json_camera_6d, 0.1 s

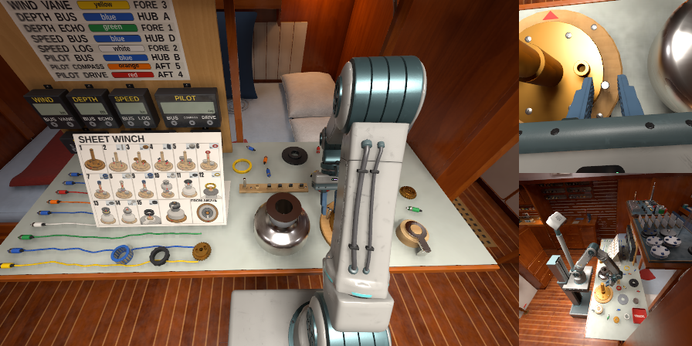R 222 118 692, 1 98 20, -100 2 -2, 28. Base. Head -1 47. Camera 647, 0 -68 -73
{"arm": {"position": [0.222, 0.118, 0.692], "rotation": [0.018, 0.200, -0.980, -1.000, 0.017, -0.015], "gripper": 0.028}, "base": [0.000, 0.000, 0.000], "head": [-0.014, 0.823]}

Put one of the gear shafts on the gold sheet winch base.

{"arm": {"position": [0.222, 0.118, 0.692], "rotation": [0.018, 0.201, -0.979, -1.000, 0.017, -0.015], "gripper": 0.000}, "base": [0.000, 0.000, 0.000], "head": [-0.014, 0.823]}
